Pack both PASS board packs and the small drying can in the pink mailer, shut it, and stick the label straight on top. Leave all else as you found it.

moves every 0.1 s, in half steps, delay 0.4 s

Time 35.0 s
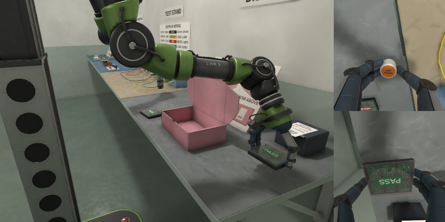C520 R578584383510599504455500589094t500445645i512556647m488556647e482507383 L490584593505600500493500600024t500521644i512479646m488480646e439501510

R405454549500496500500 L523464374502520502500
R396456558500494500500 L524470364500520502500
R399458568502494500500 L525476360500520500500
R403458575504494498500 L525480358498522500500
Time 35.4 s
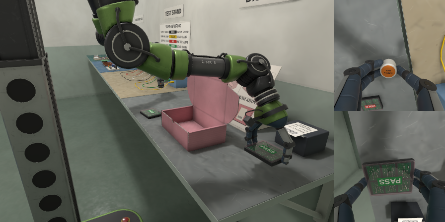C520 R574581385510599504454501589094t500445645i512556647m488556647e477508383 L492581588505600501496499600024t500521644i512479646m488480646e437504504

R414460583 L525484358498522500500
R426462584506496498500 L525484358498522500500
R443470572 L523486358498520500500
R460478555506498500500 L523486358496520498500
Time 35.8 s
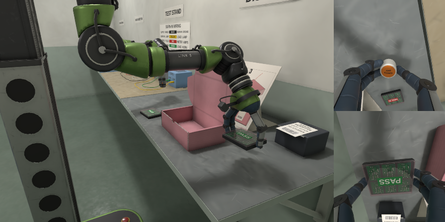C520 R558574394511599503452502588094t500445645i512556647m488556647e462509380 L496575567504600503508497600024t500521644i512479646m488480646e429508491

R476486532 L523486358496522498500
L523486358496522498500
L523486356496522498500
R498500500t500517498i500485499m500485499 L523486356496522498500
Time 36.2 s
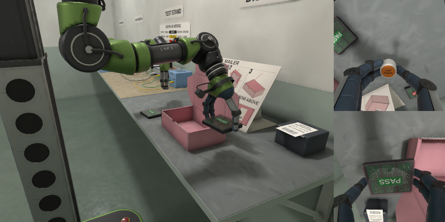C520 R545568407513599506450501587094t500445645i512556647m488556647e455508375 L500572544504600502520497598024t500521644i512479646m488480646e420509482

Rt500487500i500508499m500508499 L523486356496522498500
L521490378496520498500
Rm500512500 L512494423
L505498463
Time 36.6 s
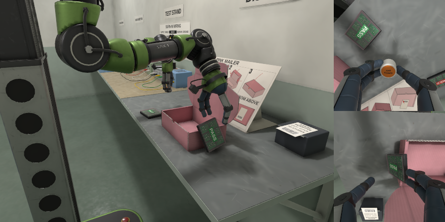C520 R542566411513599507450500586063t500462645i512542647m488542647e455508374 L505570520505600501532498595024t500521644i512479646m488480646e414509479

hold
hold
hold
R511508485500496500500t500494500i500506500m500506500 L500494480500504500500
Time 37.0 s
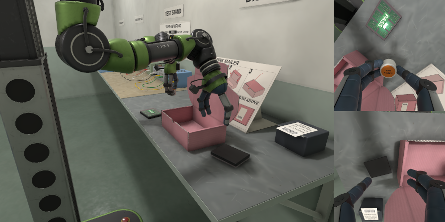C520 R542566411512599508450500586080t500451646i512548647m488548646e455508374 L509568500505600499542499591024t500521644i512479646m488480646e412509480

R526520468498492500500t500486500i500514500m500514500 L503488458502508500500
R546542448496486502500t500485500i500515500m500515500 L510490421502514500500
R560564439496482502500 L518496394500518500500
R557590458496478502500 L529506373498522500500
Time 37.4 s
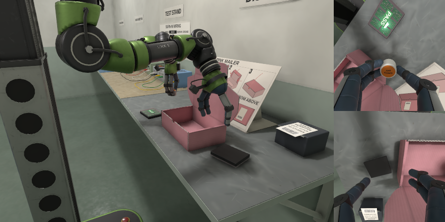C520 R542566411512599508450500586084t500449645i512550646m488550647e455508374 L509568498505600498543500590024t500521644i512479646m488480646e412509480

R543606483496480502500 L537514373498524500500t500484494m500515495
R525598506498482502500 L538534391498524500500
R511578515500488502500 L532554417498520502500
R501544514 L518576450
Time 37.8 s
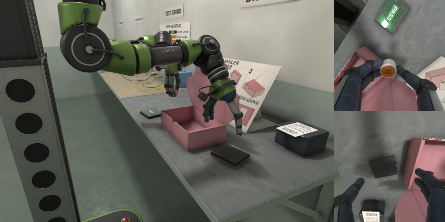C520 R549572405511599507444500583113t500434646i512564647m488564647e457509376 L511567488505600499549499587024t500521644i512479646m488480646e413509480

R499520508 L508588477498506500500
L501590492
L498582498
L498564500
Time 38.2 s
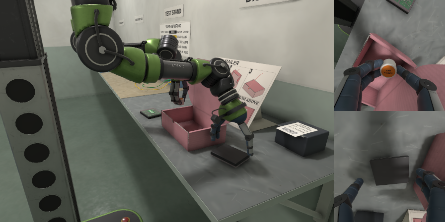C520 R555588403508599507436500576116t500433645i512565647m488566647e463509380 L517572469504600498560499580024t500521644i512479646m488480646e421509479

L498548500
L498536500
L498530500t500488496i500512497m500511497
Lt500496499i500504499m500504499
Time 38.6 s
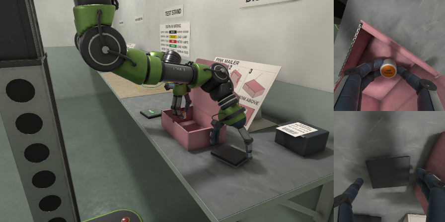C520 R555591404508599507435500576116t500433645i512565647m488566647e464509380 L519587466504600497562500579024t500521644i512479646m488480646e426509478

L498508500t500501500i500499500m500499500
Lt500502500i500498500m500498500
Lt500503500i500497500m500497500
Lt500504500i500496500m500496500
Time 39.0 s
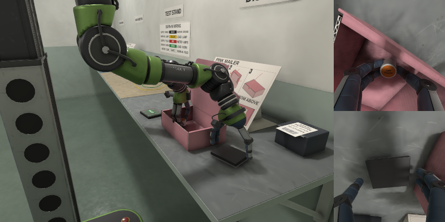C520 R555591404508599507435500576116t500433645i512565647m488566647e464509380 L519594466504600497562500579024t500521644i512479646m488480646e428508477

Lt500507500i500493500m500493500
hold
hold
Lt500502501m500498500
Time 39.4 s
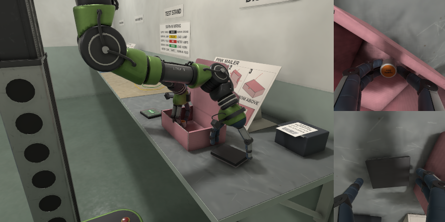C520 R555591404508599507435500576116t500433645i512565647m488566647e464509380 L519595466504600497562500579030t500524645i512476647m488477646e428508477

hold
L498500500m500499500
hold
hold
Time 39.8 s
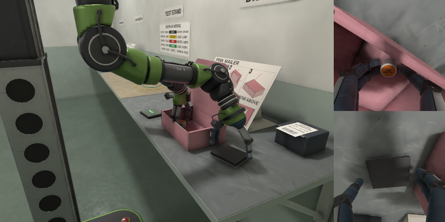C520 R555591404508599507435500576116t500433645i512565647m488566647e464509380 L519595466504600497562500579043t500531645i512470647m488470646e428508477

hold
R498510500500498498500t500503500i500498500m500499500 L498482500
R498522500t500508502i500495501m500495501 L498462500
R498532500t500503501i500498501m500498501 L498436500
R498532500t500503500i500497500m500497500 L496418502t500504500i500496500m500496500
R498522500t500509499i500490499m500490499 L492402505500496500500t500512500i500488500m500488500
R498510500m500491499 L487396509498488500500t500520500i500480500m500480500
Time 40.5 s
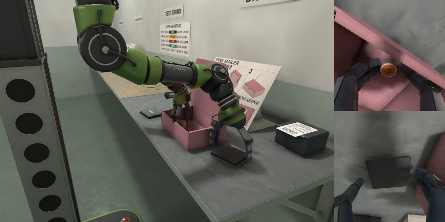C520 R555592404508599507434500576113t500434646i512564647m488565647e464509380 L519594466504600497562500579044t500531646i512470647m488470646e428508477

Rt500509499i500491499m500490499 L474414522498476500500t500525500i500475500m500475500
Rt500502501i500498501m500499501 L459442537496464500500t500525500i500475500m500475500
Rt500511502i500492502m500493502 L450470550496456500500t500517499
Rt500519501i500486502m500486502 L444486560496454498500
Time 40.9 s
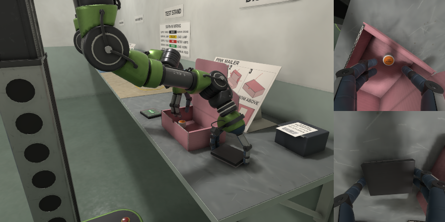C520 R555597404508599507434500575098t500442646i512558647m488557647e465509381 L518581467505600497561500579058t500538646i512463647m488463647e424509478

Rt500519500m500485501 L443496565498452500500
R498498500t500521500i500482501m500482501 L443500566498452500500
R498486500 L443504566498452500500m500499500
R498472500 L443506566498452500500
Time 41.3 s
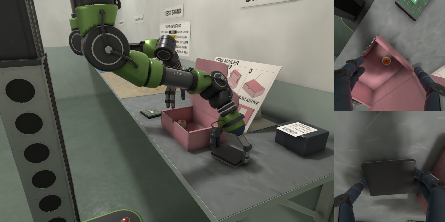C520 R555597404508599507434500575096t500444646i512557647m488557647e466509381 L512571473506600495544502590112t500565646i512436647m488436647e418509480

R498452500m500482500 L443514565500452500500
R498442500 L445520562500452500500
R498444500 L446530556502452498500
R498452500 L448540552504452500500
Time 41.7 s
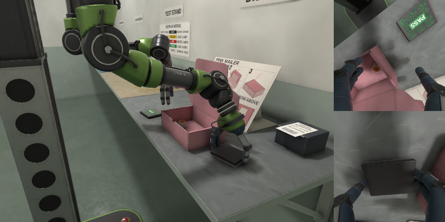C520 R555596404508599507434500575094t500445646i512557647m488557647e465509381 L503571484508600495518503598115t500567645i512435647m488434647e411509481

R498470500 L449548548504452500500
R498484498 L451554544504452500500
L451558542504452500500
L453560538506454500500
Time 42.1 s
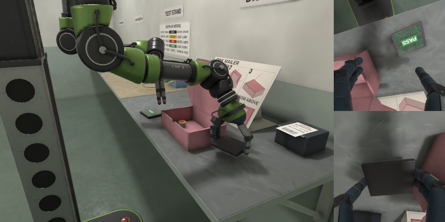C520 R555587404508599507434500575094t500445646i512557647m488556647e463509380 L493575494509600497490504599115t500567645i512435647m488434647e405508481

L458552531504460500500
R498498500 L468542525504470500500
L479526516502482500500
hold
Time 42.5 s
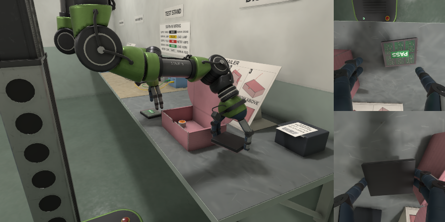C520 R555584404508599507434500575094t500445646i512557647m488556647e462509379 L486584501510600502463502593115t500567645i512435647m488434647e403508480

hold
hold
hold
R490480495498502500500 L500510498500498500500t500497501i500501500m500501500
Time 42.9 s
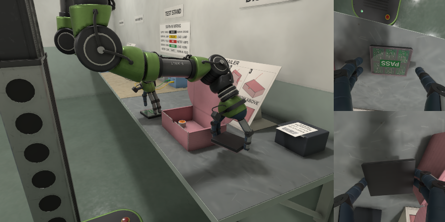C520 R555584404508599507434500575094t500445646i512557647m488556647e462509379 L481591505509599505448500585115t500567645i512435647m488434647e403508479

R479460494500504500500 L500522498t500492502i500504501m500505501
R460434507500508498500 L500532500t500497501i500501500m500501500
R444422528502512498500 L498532500t500494501i500505501m500505501
R430428561504512498500 L498522500t500497499i500505499m500505499
R425448590504512498500 Lt500492499i500509499m500510499
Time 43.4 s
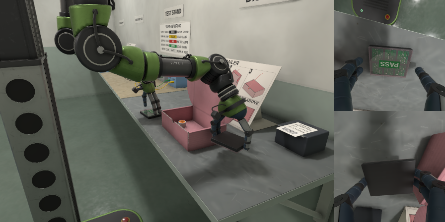C520 R554583404508599507435500576094t500445646i512557647m488556647e462509379 L481592505509599505447500585113t500566646i512435647m488435647e404508479

R426470612504508498500 Lt500492499i500509499m500510499
R433484623504506496500 Lt500499500i500500501m500500501
R438494629506506496500 L498500500t500492502i500505502m500505502
R443506627506506496500 Lt500483502i500511502m500512502
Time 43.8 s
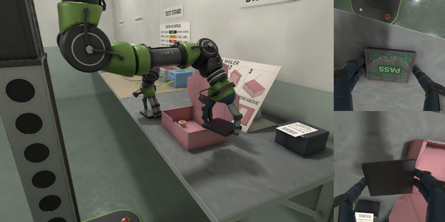C520 R545571410510599507439501579094t500445646i512557647m488556647e456508375 L481597505509599505447500585101t500559646i512441647m488441647e406508479

R452528610504510498500 Lt500481501i500514501m500514501
R464552585502514500500 L498498498t500480499i500516500m500516500
R478576552498518506500 L498486498i500517500m500517500
R490590525497522510500 L498472498
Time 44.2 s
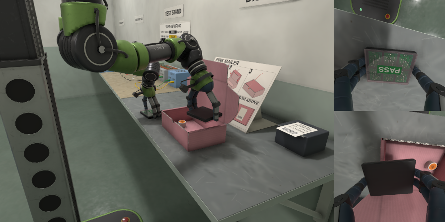C520 R534569430514599509443501582094t500445646i512557647m488556647e458509374 L481597505509599505447500585096t500556646i512443647m488443647e406508479

R496590506497522510500 L500454500t500481500
R498580500497520508500 L500444498
R498562498498514506500 L498442498
R498546498498508504500 L498452498
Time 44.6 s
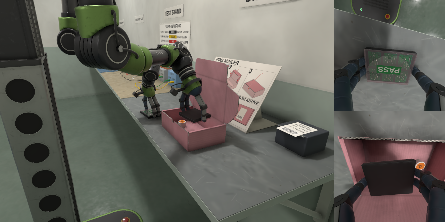C520 R529578443514599507450501586094t500445646i512557647m488556647e465509381 L481596505509599505447500585094t500555646i512444647m488444647e406508479

R498536498 L498468498
R498530500t500515500i500487501m500486501
R500520498t500505500i500495500m500495500
R500510498t500499500i500501500m500501500
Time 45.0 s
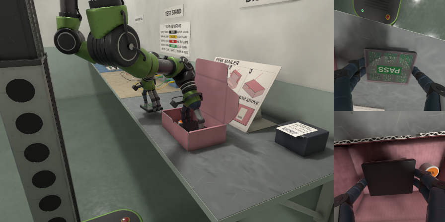C520 R528591443510599504459500591094t500445646i512557647m488556647e470508389 L481587505509599505447500585094t500555646i512444647m488444647e403508479

Rt500498500i500502500m500502500
Rt500497500i500504500m500503500
Rt500497500i500505500m500504500
Rt500494500i500507500m500505500
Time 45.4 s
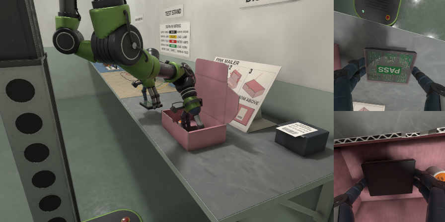C520 R528596443509600504460500592096t500444646i512557646m488557647e471508391 L481584505509599505447500585094t500555646i512444647m488444647e402508478

Ri500506500
Rt500496500i500505500
Ri500499500
hold
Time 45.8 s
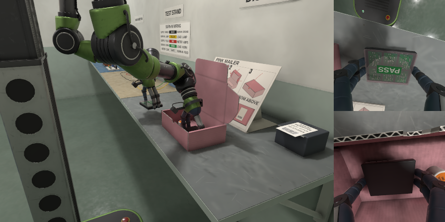C520 R528596443509599504460500592103t500441646i512561647m488561647e471508391 L481584505509599505447500585094t500555646i512444647m488444647e402508479

hold
R498482500t500508500i500493500m500492500
R498464500500498498500t500512500i500488500m500489500
R498438498502492496500t500511500i500488500m500489500
R498420496506484494500t500511500i500488500m500489500 L500496498
R499400490509476491500t500512500i500488500m500489500 L507486487502502500500
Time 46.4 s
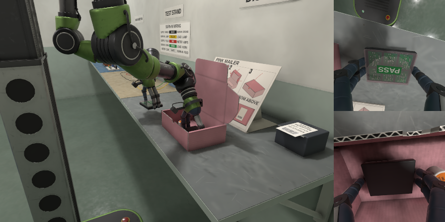C520 R528596443509599504460500592111t500436646i512564647m488563647e471508391 L481584505509599505447500585094t500555646i512444647m488444647e402508479

R500390480514474493500t500512500i500488500m500488500 L516472475502506500500
R508404447518482505500t500512500i500488500m500488500 L536454451502512500500
R517430412523494518500t500512500i500488500m500488500 L553444432500518498500
R523458382526504528500t500503500i500498500m500498500 L566444413500520496500
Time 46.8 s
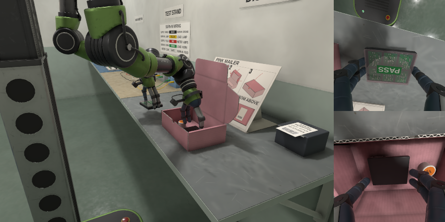C520 R528586444511599506455500589082t500450646i512549647m488549647e469509387 L481584505509599505447500585094t500555646i512444647m488444647e402508479

R526474368528508530500t500508498i500493499m500494499 L573450402498522496500
R526484364528510530500t500504500i500497500m500496500 L576458396498522496500
R524488364526510528500i500495500m500495500 L578466394498522496500
R522490368526510528500t500504500i500497500m500497500 L578476392500520496500
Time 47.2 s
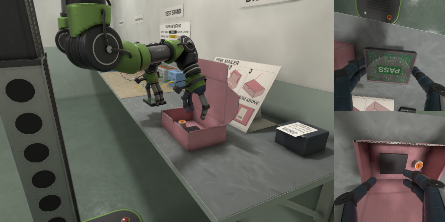C520 R530571435506598518447488584054t500465646i512535647m488536647e461509377 L487577497510599506453500588094t500555646i512444647m488444647e404508480

R521492374524510524500t500512497i500491498m500491498 L578482390500520494500
R516492396520508521500t500499500i500499500m500499500 L580486390500520494500
R512494421515506515500t500496501 L580490388500520494500
R507496453m500503501 L578494388502520496500
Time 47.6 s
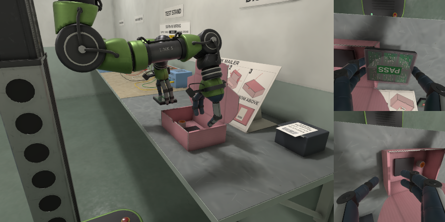C520 R535568413490594534456465583046t500469645i512532646m488531647e453508375 L501570480513599504464501593094t500555646i512444647m488444647e414509481

L576500390502520496500
L570516396502518498500
L561534411502514500500
L541560439500500504500
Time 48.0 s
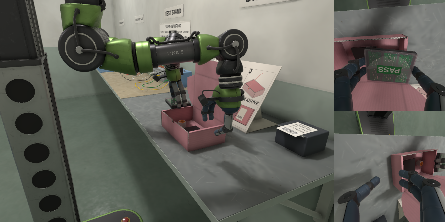C520 R538567396481587545465451580042t500470645i512529646m488529646e455509379 L515569462516599503475501597094t500555646i512444647m488444647e428508476

L520578468497486508500
L505582490497478510500
L500574500497478510500
L498556502
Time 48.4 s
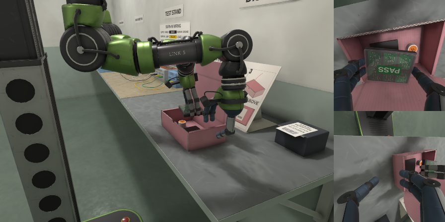C520 R538567395480587546465450579044t500469646i512530646m488530647e457509380 L527572445517599504484499599094t500555646i512444647m488444647e443504467

L496542502498492504500
L496532502
L496526502t500485501i500511501m500512501
L496518502t500495500i500504500m500504500
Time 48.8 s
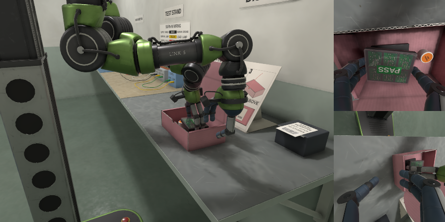C520 R538567395480587546465450580044t500469646i512530646m488530647e457509380 L529586443511599504474499596094t500555646i512444647m488444647e454499461

Lt500501500i500499500m500499500
L498502500t500502500i500498500m500498500
Lt500503500i500497500m500497500
Lt500504500i500496500m500496500
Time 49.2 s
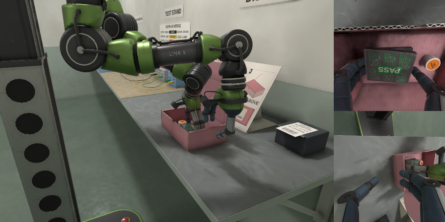C520 R538567395480587546465450580044t500469646i512530646m488530647e456509380 L528591443509600504472499596094t500556646i512444647m488444647e459496459

Lt500507500i500495500m500495500
Lt500505500
hold
Lt500501500
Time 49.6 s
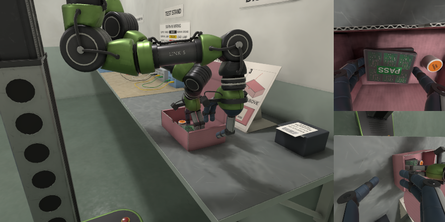C520 R538567395480587546465450580044t500469646i512530646m488530647e456509380 L528592443509599504472499596100t500559645i512441647m488441647e460496458

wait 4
R496498502
L498500502
hold
hold
hold
Rt500505500i500496500m500496500 L496480500
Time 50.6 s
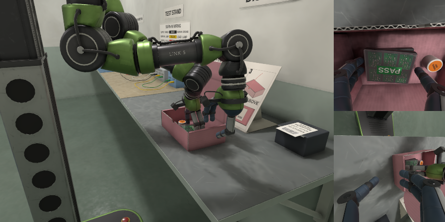C520 R538567395480587546465450580044t500469646i512530646m488530647e456509380 L528592443509599504472499596111t500565645i512437647m488437647e460496458

Rm500495500 L496462500500502498500
Rt500505500i500496500m500495500 L496440500500510494500
Rt500505500i500496500m500495500 L496428502501518490500t500496500i500503500m500503500
R496498502t500505500i500496500m500495500 L496418502501518484500t500488500i500511500m500511500
R496498504t500505500i500496500m500495500 L494414502498514478500t500488500i500511500m500511500
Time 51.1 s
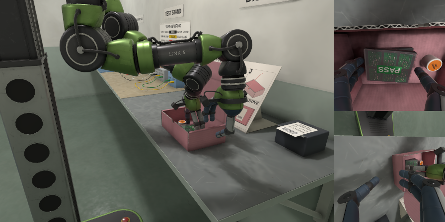C520 R538567395480587546465450580040t500471646i512528646m488528647e456509380 L528591443509599504472499596111t500565645i512437647m488437647e460496459

R493500513t500505500i500496500m500495500 L494424504492496475500t500488500i500511500m500511500
R488504525t500505500i500496500m500495500 L494440506488480475500t500488500i500511500m500511500
R479506542t500505500i500496500m500495500 L495454508484468475500t500488500i500511500m500511500
R474508556t500505500i500496500m500495500 L495460508484464475500t500488500i500511500m500511500
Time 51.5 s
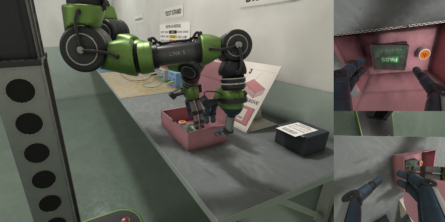C520 R538567395480587546465450580028t500477646i512523646m488522647e456509380 L528579443516599503480500598097t500558646i512443647m488443647e451501463

R466512575t500505500i500496500m500495500 L495460508482462475500t500488500i500512500m500512500
R460514587t500505500i500496500m500495500 L495460508482462475500t500495500i500512500m500512500
R462514581t500505500i500496500m500495500 L493460509482462477500t500495500i500505500m500505500
R469510565502498502500t500505500i500496500m500495500 L495460508482462477500t500499500
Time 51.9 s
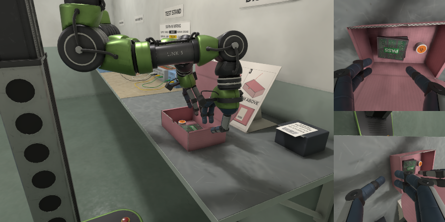C520 R536568399480587545465450580017t500483646i512519646m488516647e455509379 L528569444530595499471510595070t500543646i512456647m488456647e441505467

R481506538t500505500i500496500m500495500 L495460510482462477500t500493499i500503499m500503499
Rt500505500i500496500m500495500 L495460508480462475500t500498500i500503500m500503500
R496500506i500496500m500495500 L495460508480462475500t500493499i500506499m500506499
Ri500496500m500497500 L495458508480462477500t500501500i500501500m500501500
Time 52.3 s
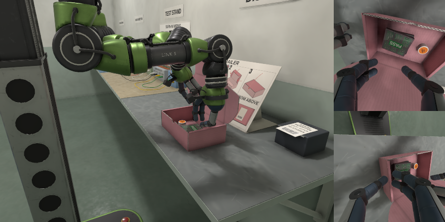C520 R530570412480587545465451580006t500489646i512514646m488511647e452508377 L528563445544590498453525585051t500535646i512467647m488467647e436507471

Ri500496500 L493458509482462477500
Ri500496501 L493458511482462477500
Rt500501499i500501500m500498499 L493458511482462477500
Rt500505498i500498499m500495498 L495458510480462477500
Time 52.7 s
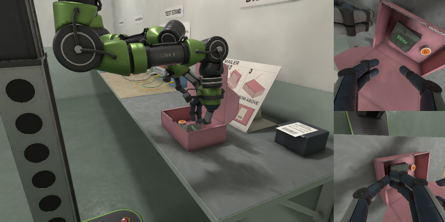C520 R529571416479586546465450579000t500494646i512510646m488505647e452508376 L528556447556583499440541569042t500530645i512470646m488470646e431508473

Rt500509496i500494497m500492497 L495456510480462479500
Rt500518490i500487494m500486493 L495458510480462479500
Rt500510495i500493497m500491496 L495456510480462479500
Rt500502499i500499500m500497499 L497458510480462479500
